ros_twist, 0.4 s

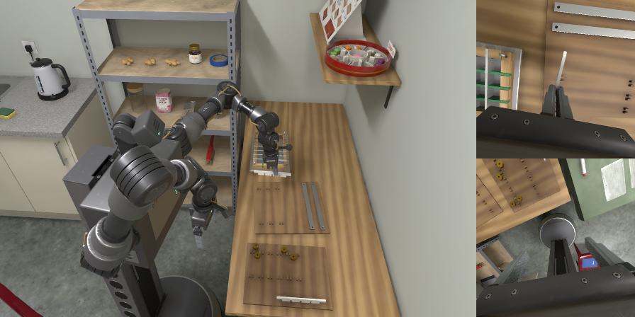R 289 -40 332, 0 0 -100, 0 -100 0, 110. L 433 529 104, 22 2 -98, 10 -99 0, 4. Base. Camera 577 -700 1268, -20 73 -66, 97 25 -1

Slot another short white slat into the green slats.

right_twist: {linear: {x: 0.000, y: 0.000, z: 0.000}, angular: {x: 0.00, y: 0.00, z: 0.00}}
right_gripper: {position: 0.110}
left_twist: {linear: {x: -0.053, y: 0.259, z: 0.002}, angular: {x: 0.00, y: 0.01, z: 0.10}}
left_gripper: {position: 0.000}
cmd_vel: {linear: {x: 0.000, y: 0.000}, angular: {z: 0.000}}
